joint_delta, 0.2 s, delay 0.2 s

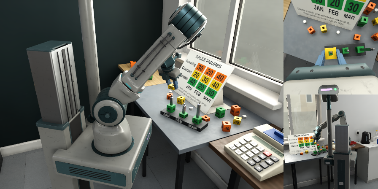R joints -12 40 76 124 -78 45 -105, 230 458 941, 19 37 -91, 87 -49 -2, 35. Torso joints 482. Base. Camera 342 -651 1414, -22 87 -43, 97 25 0

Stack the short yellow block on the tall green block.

R452528434516415477574465
